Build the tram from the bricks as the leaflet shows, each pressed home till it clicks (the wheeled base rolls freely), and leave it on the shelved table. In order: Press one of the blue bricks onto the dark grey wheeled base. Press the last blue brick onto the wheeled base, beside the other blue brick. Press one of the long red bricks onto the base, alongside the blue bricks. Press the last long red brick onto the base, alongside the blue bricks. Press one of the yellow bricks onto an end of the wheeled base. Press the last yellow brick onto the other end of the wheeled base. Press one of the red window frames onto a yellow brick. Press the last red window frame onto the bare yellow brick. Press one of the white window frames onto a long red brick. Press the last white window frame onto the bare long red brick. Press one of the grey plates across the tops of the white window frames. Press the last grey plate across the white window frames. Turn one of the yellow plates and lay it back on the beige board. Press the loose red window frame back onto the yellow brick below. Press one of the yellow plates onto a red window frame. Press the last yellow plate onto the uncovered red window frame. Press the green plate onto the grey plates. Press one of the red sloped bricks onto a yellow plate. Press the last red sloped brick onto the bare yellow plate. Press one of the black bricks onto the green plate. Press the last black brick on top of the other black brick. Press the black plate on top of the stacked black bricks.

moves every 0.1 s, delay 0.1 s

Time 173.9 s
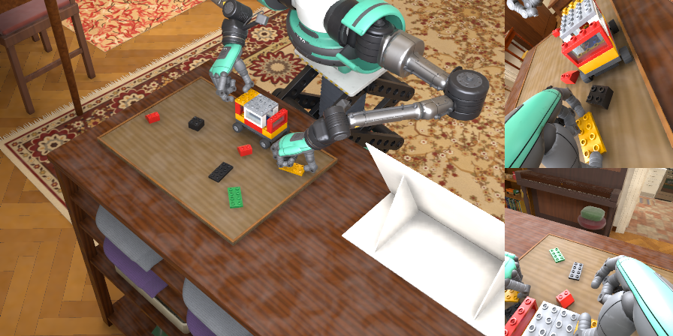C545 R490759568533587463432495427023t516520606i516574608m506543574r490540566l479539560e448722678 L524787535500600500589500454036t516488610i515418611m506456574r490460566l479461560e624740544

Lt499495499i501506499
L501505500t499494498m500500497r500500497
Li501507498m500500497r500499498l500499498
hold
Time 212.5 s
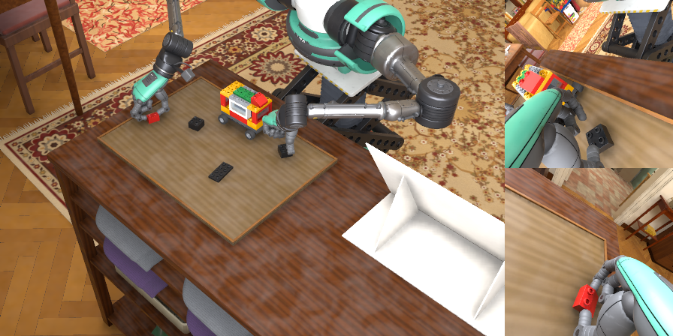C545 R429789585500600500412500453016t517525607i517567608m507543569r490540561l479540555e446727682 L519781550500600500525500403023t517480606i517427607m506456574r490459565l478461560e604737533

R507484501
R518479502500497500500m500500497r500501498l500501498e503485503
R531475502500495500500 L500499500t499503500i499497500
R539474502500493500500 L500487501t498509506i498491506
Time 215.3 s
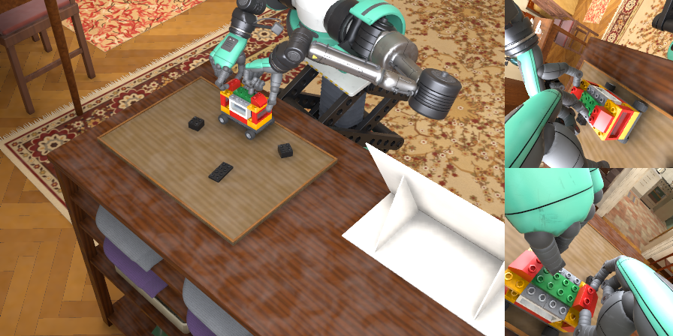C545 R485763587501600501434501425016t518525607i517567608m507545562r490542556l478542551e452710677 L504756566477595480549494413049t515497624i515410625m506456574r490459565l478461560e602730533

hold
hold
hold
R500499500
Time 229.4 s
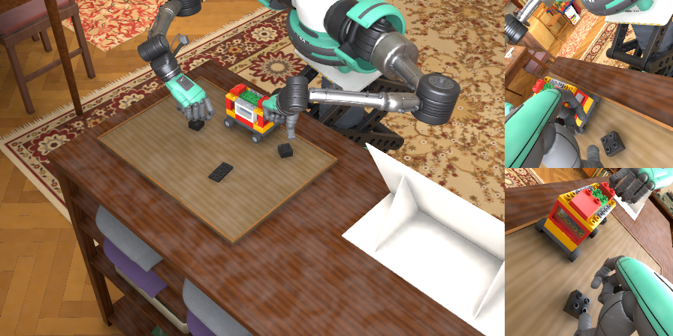C545 R460781576500600500584500446023t516521606i517573608m506544574r490540566l478539559e449743668 L519768550500600500526500403023t516480607i517426608m506456575r490459566l479461560e603734533

L500523499
L500528499
L500528500
L500526500
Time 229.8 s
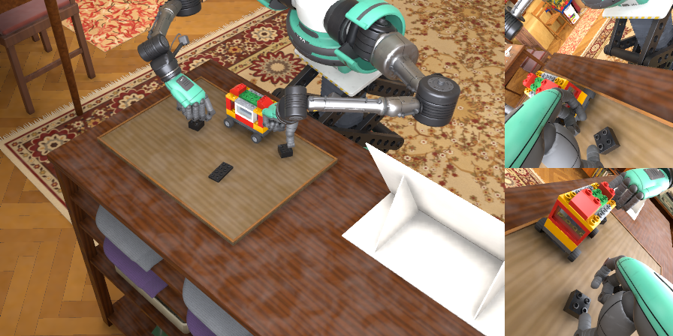C545 R460781576500600500584500446023t516521606i517573608m506544574r490540566l478540559e449743668 L519776549500600500526500403023t516480607i517426608m506456575r490459566l479461560e604736533

L500522500t500497500i500503500
L500515500t501495500i500505500
L500509500i501505500
Li501505500
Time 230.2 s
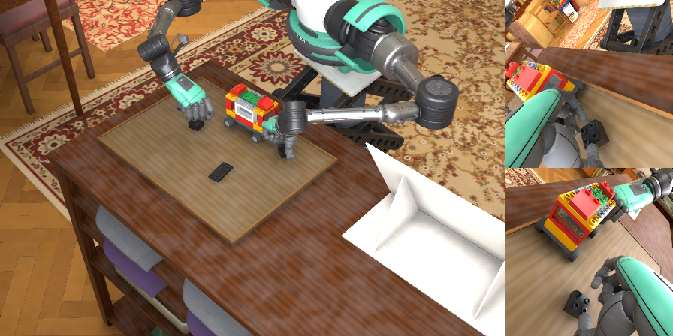C545 R460781576500600500584500446023t516521606i517573608m506544574r490540566l478539559e449743668 L519785549500600500526500403020t517477607i517429608m506456575r490459566l479461560e604737533

Lt500498500i500505500
Lt500502499i500501499l500500499
Lt500499498i501503498m500500498r500500498l500500498
Lt500497498i501504498m500500497r500500497l501500497
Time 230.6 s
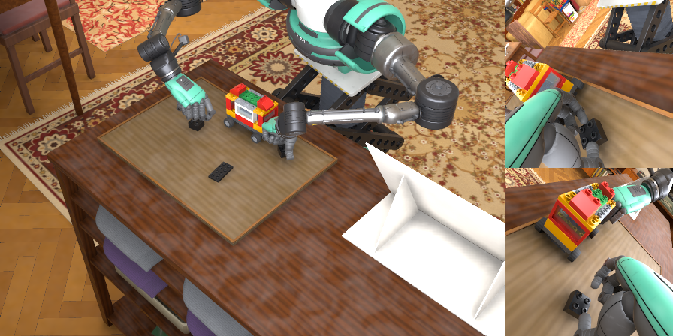C545 R460781576500600500584500446023t516521606i517573608m506544574r490540566l478540559e449743668 L519786549500600500526500403017t517476606i517433608m506456575r490460566l479461560e604737533

Lt500498499i500502499m500500497r500500497
Lt500496499i500504499m500500497r500500497l501500497
Lt500496499i500506498m500500497r500500497
Lt500495499i501507498m500500497r500500497l500500498
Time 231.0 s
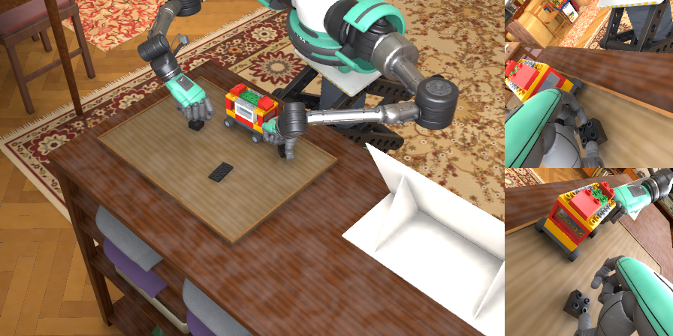C545 R460781576500600500584500446023t516521606i517573608m506544574r490540566l478539559e449743668 L519786549500600500526500403016t517475606i517432608m506456570r490460562l479461556e604737533

Lt500495498m500500497r500500497l500500498
hold
Lm500500497r500499497l500499498
L500499500
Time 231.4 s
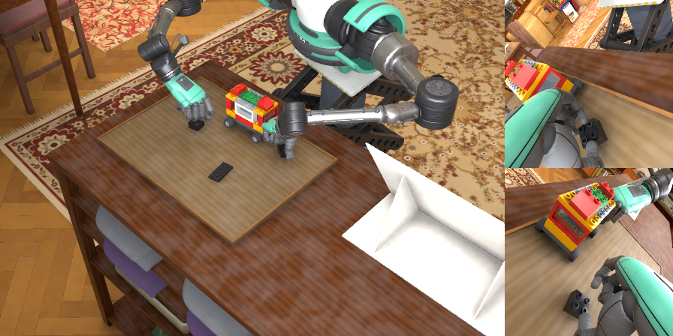C545 R460781576500600500584500446023t516521606i517573608m506544574r490540566l478539559e449743668 L519786549500600500526500403015t517475606i517432608m506456567r490460559l479461554e604737533

L500496500m500500497l500499498
L500489501m500499498r499499499
L501482501
L501475500
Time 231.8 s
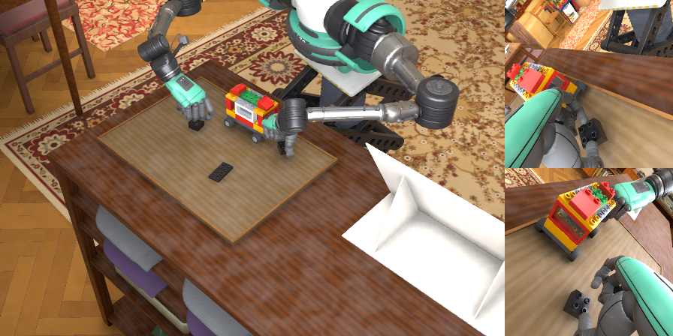C545 R460781576500600500584500446023t516521606i517573608m506544574r490540566l478539559e449743668 L519782549500600500525500403016t517475606i517433608m506456564r490458557l478459552e604737533

L500470500t500495498m500499499r500499499l500499499
L499468501
L499468502500499500500
L495469507500496500500e496490499
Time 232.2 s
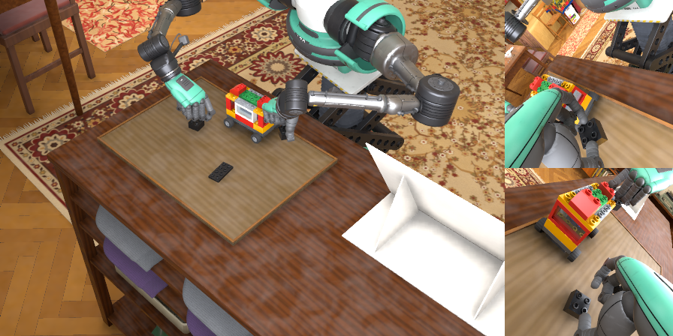C545 R460781576500600500584500446023t516521606i517573608m506544574r490540566l478540559e449743668 L519769549500600500526500403016t517475607i517433608m506455563r490458556l478458551e603735533

L490470513500492500500e494488499
Re500497500 L485472520500487500500e492488499
L481476525499484500500
L478483527499483500500
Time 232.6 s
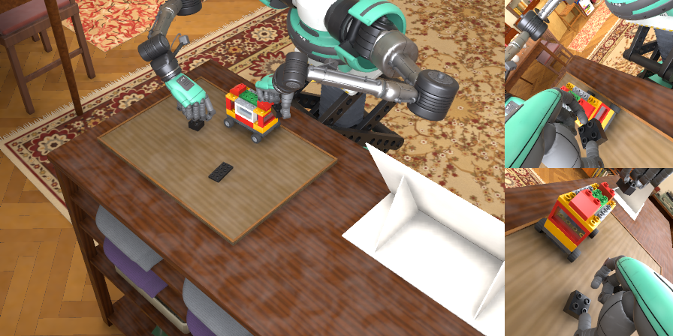C545 R460781576500600500584500446023t516521606i517573608m506544574r490540566l478539559e450742668 L514755556500600499540499408016t517475607i517433608m506454563r490458556l478458551e601731532

L478489527500483500500
L479496527500482500500
L480500527500482501500
L481502525500484501500e491490500
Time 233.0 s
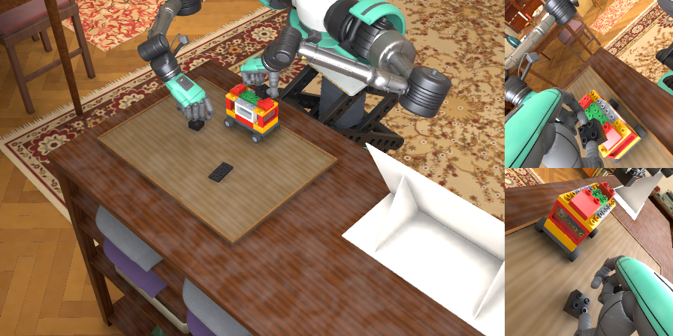C545 R460781576500600500584500446023t516521606i517573608m506544574r490540566l478539559e449742668 L504751568501600498563498422016t517475607i517433608m506454563r490458556l478458551e596727531

L483502522500487501500e489489500
L489505514499491501500e492494500
L496508506e499498500
L500507501500499500500
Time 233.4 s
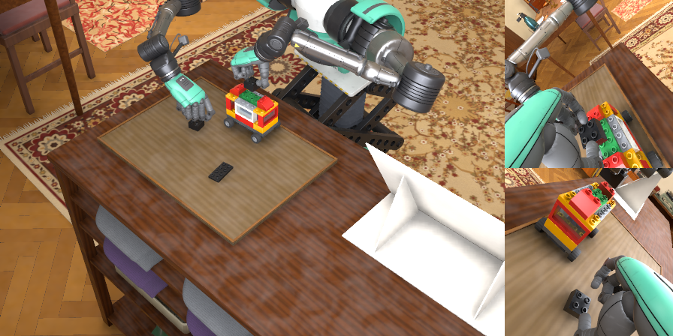C545 R460781576500600500584500446023t516521606i517573608m506544574r490540566l478540559e449743668 L498753576500600497575498434016t517475607i517433608m506454563r490458556l478458551e592724531

L501503500
hold
hold
L499510499502501498500
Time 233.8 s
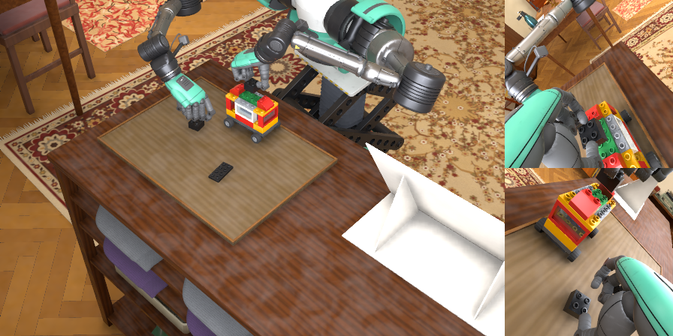C545 R460781576500600500584500446023t516521606i517573608m506544574r490540566l478540559e449742668 L499754576500600497575498434016t517475607i517433608m506454563r490458556l478458551e592724531

L498518499504501497500
L498515499503500498500
L499508500
L500505500
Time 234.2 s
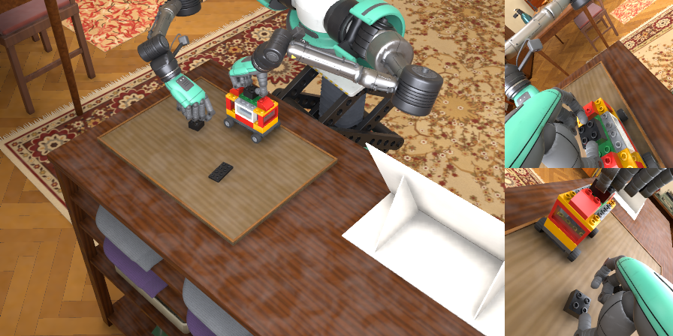C545 R460781576500600500584500446023t516521606i517573608m506544574r490540566l478540559e449743668 L498759576504600501575498433016t517475607i517433608m506454563r490458556l478458551e591726531

L501505500
L501504500
hold
hold
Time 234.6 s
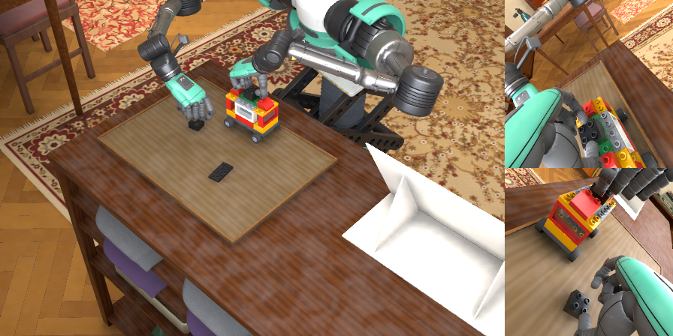C545 R460781576500600500584500446023t516521606i517573608m506544574r490540566l478539559e449742668 L498760576503600501575498433016t517475606i517433608m506454563r490458556l478458551e591726531

Lt500490497i502512495m500501501r500500501l501500501
L500504500t501485494i503517491
L500507500t501484494r500499500
L500510500t502483494i504518491
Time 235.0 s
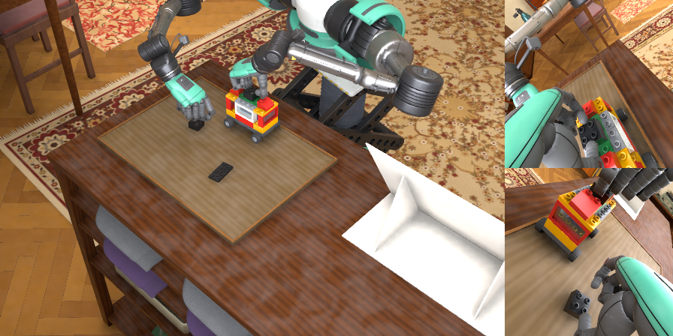C545 R460781576500600500584500446023t516521606i517573608m506544574r490540566l478539559e449742668 L498760576503600501575498434016t517475607i517433608m506455564r490457557l479458551e591726531

L501511500t501483493m500499499
L501511500l500500499
L501512501
L502511501
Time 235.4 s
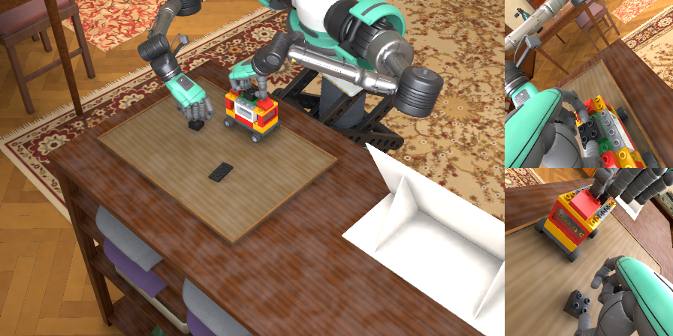C545 R460781576500600500584500446023t516521606i517573608m506544574r490540566l478539559e449742668 L497761576502600501575499434016t518475606i520433607m506455563r490457556l478458551e591727531

L502511501499501498500
hold
hold
hold
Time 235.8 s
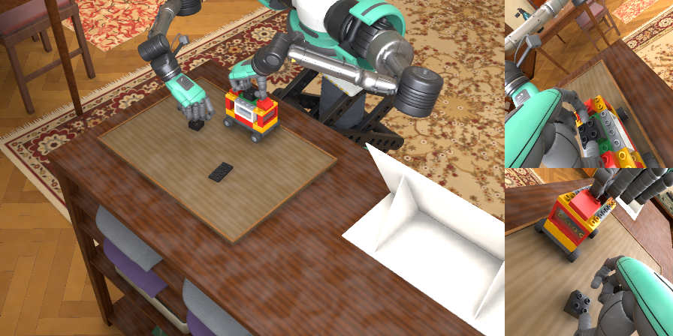C545 R460781576500600500584500446023t516521606i517573608m506544574r490540566l478540559e449743668 L497761576502600502575499434016t518475607i520433607m506454563r490457556l478458551e591727531

hold
hold
hold
hold
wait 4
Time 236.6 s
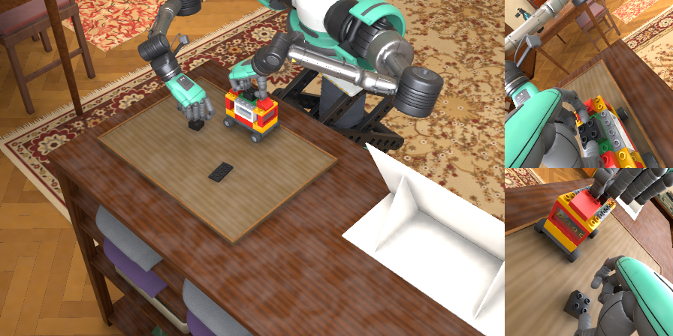C545 R460781576500600500584500446023t516521606i517573608m506544574r490540566l478540559e449743668 L497761576502600502575499434016t518475607i520433607m506454563r490457556l478458551e591727531

hold
hold
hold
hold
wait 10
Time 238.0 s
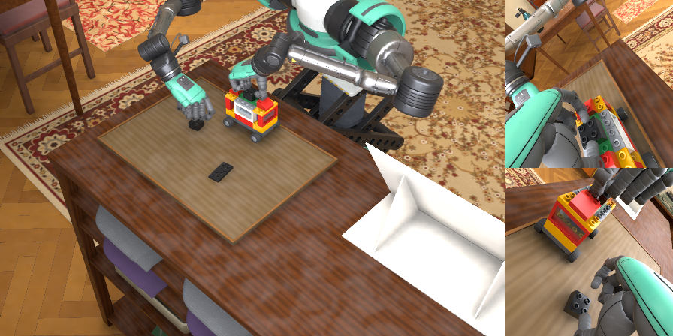C545 R460781576500600500584500446023t516521606i517573608m506544574r490540566l478540559e449742668 L497761576502600502575499434016t518475607i520433607m506454563r490457556l478458551e591727531

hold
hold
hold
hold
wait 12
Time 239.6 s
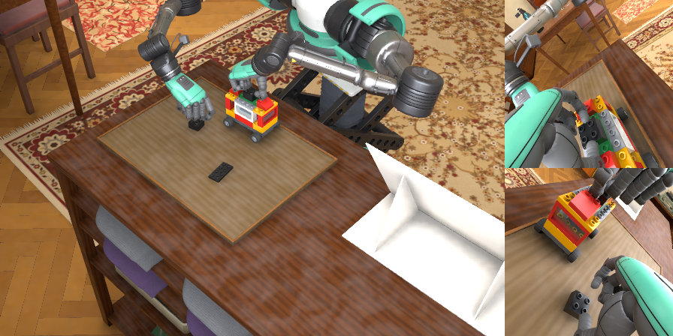C545 R460781576500600500584500446023t516521606i517573608m506544574r490540566l478540559e449742668 L497761576502600502575499434016t518475607i520433607m506454563r490457556l478458551e591727531

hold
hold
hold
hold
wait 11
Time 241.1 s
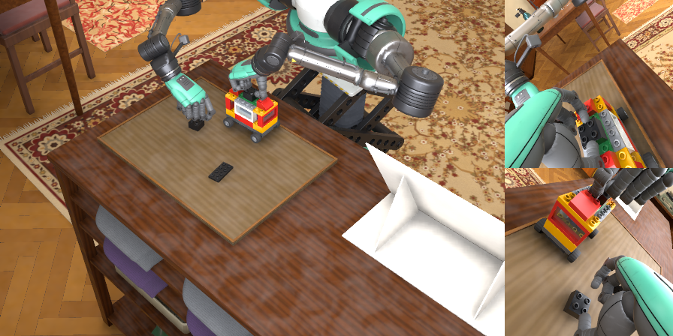C545 R460781576500600500584500446023t516521606i517573608m506544574r490540566l478540559e449742668 L497761576502600502575499434016t518475607i520433607m506454563r490457556l478458551e591727531

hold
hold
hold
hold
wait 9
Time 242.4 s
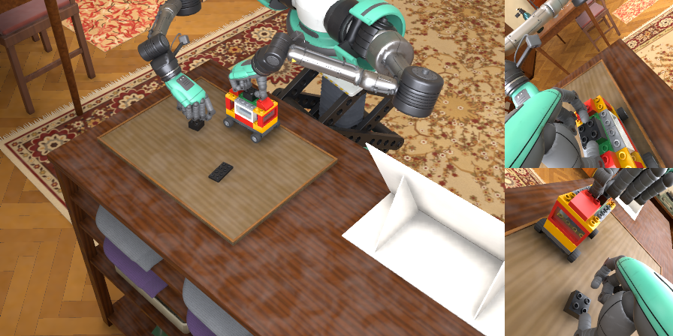C545 R460781576500600500584500446023t516521606i517573608m506544574r490540566l478539559e449742668 L497761576502600502575499434016t518475607i520433607m506454563r490457556l478458551e591727531

R499507499 L502507500t501484494i500516493
R499513499500500499500 L502503501t501489496i500512495
R499513499 L502501501t500496499i500504499
R499510500t500503500i500497500 L501501500t501501500i501500500
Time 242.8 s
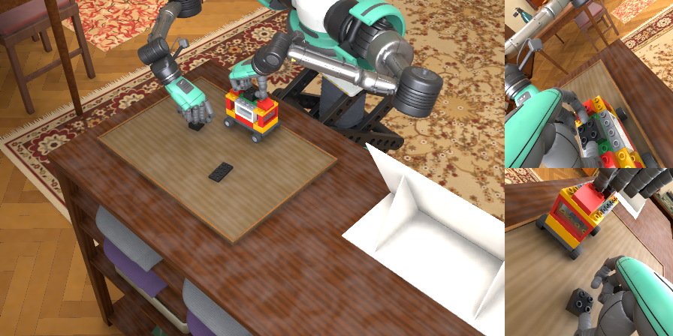C545 R460785576501600500584499446023t516521606i517573608m506544574r490540566l478539559e449745667 L498761576504600501575498434016t517475607i520433607m506454563r490457556l478458551e591727531

R500507500t501505500i501495500 L501501500t500502500i501499500
Ri501495500 L501500501t500503500i501498500
Ri501495500 L500497501t500503500i500497500
Rt500502500i500495500 L500493500i500496500m500500501
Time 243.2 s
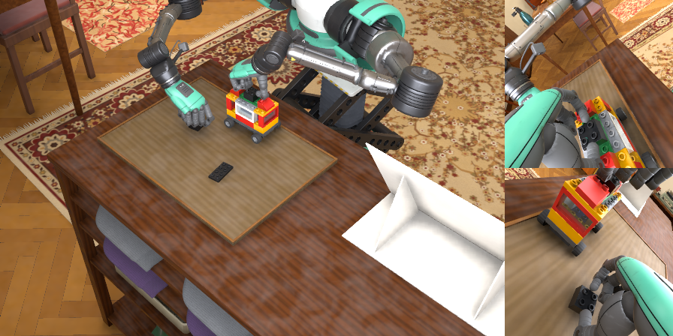C545 R460786576500600500584500446016t517525606i518568608m506544574r490540566l478540559e449745667 L498760576504600501575498433019t517477607i521431608m506454563r490457556l478458551e591727531

Rt500499500i500499500 L500490500i498497500m500501505r500500503l500501501
Rt500500499i500498499r500500499 L500489501t499500499i497498500m500501506r500502506l500502505
Rt500503498i501496497m500500497r500500497l501500498 L500493501m500500506r500504505l500501504
Rt500505498i501495497 Lm500500506r500502505l501501506
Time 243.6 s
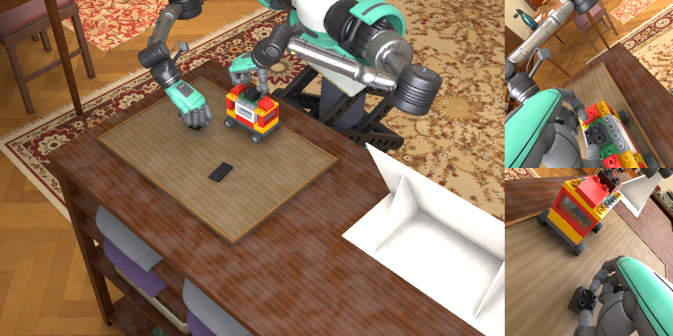C545 R460786576500600500584500446016t517524606i517567608m506544574r490540565l478539559e449745667 L498755576504600501575498433022t517479606i518428608m506456568r490458560l478460554e590725531

Rm500500497r500500497l501500497 Li499500500m500501505r500501504
R501502500t500506498i501492498m500500497r500500497 Ll501501504
Rm500500497r500500497l500500498 Lr500500502l500500502
Rm500500497r500500497l500500498 Lm500500501l500500501
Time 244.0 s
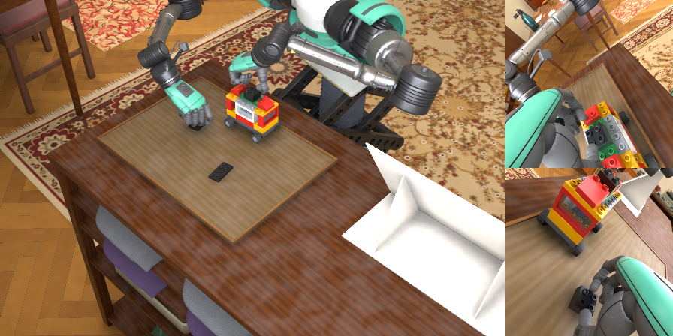C545 R460786576500600500584499446016t517525607i517567608m507544569r490540561l479540556e449745667 L498755576504600501575497433021t517478606i517428607m506456574r490460565l479461559e590725531

hold
Rm500500497r500501497l500501498 L500502499
hold
Rm500500497l500501498 L500502500
hold
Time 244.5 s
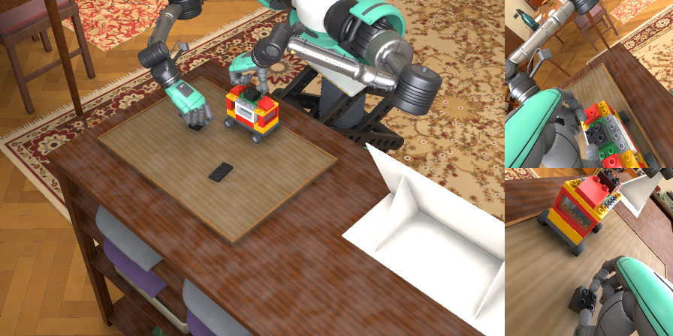C545 R460786576501600500584499446016t517525607i517567608m507544565r490540558l478540553e449745667 L498755576504600501575497433021t517478606i517428607m506456574r490460566l479461559e590725531

Rm500501498r500501499l500501498
L499500498t500501500i500499500
L498497495e499495501
Ri501492497r499501499 L494499486500499500500e499497500
L488505473500498501500e496499500
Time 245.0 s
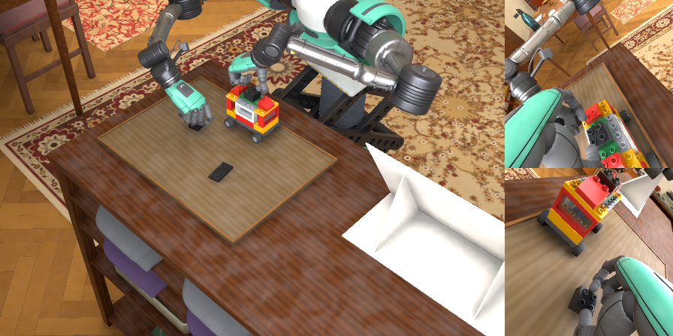C545 R460786576501600500584499446016t517525607i517567608m507545563r490541557l478542551e449745667 L498755575504600501575497433023t517479606i517427607m506456574r490460566l479461559e590725531

R500501500 L484514464500497501500
R500498500 L482521461500497501500
R500489500 L482525461499498501500
R502478501e499485499 L483526461499497501500
